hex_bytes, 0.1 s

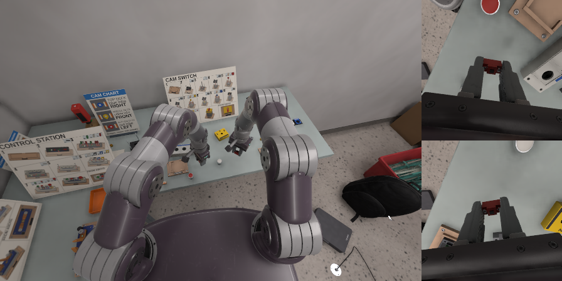R 137 812 489, 0 100 1, -84 -1 54, 27. L -51 819 440, 0 100 0, -60 0 80, 27. Base. Camera 894, 0 82 57, 100 0 0

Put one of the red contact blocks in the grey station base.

80F80C7FA8057F8800FFF8128067FE8027F7800FFB8347AC7E1
